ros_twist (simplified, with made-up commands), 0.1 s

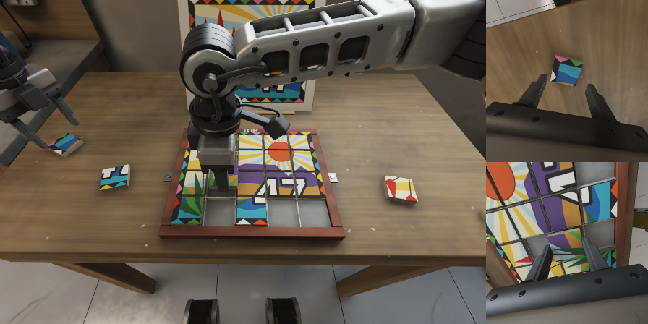R 346 30 52, -1 0 -100, -100 2 1, 51. L 461 395 52, -1 -1 -100, 89 -46 -1, 66. Base. Head -1 53. Camera 114 -1 386, 61 -1 -80, -2 -100 0

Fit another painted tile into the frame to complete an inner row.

right_twist: {linear: {x: -0.018, y: 0.008, z: -0.001}, angular: {x: 0.00, y: 0.00, z: 0.00}}
right_gripper: {position: 0.046}
left_twist: {linear: {x: -0.005, y: 0.020, z: -0.004}, angular: {x: 0.00, y: 0.00, z: 0.00}}
left_gripper: {position: 0.066}
cmd_vel: {linear: {x: 0.000, y: 0.000}, angular: {z: 0.00}}
head: {pan: 0.00, tilt: 0.00}
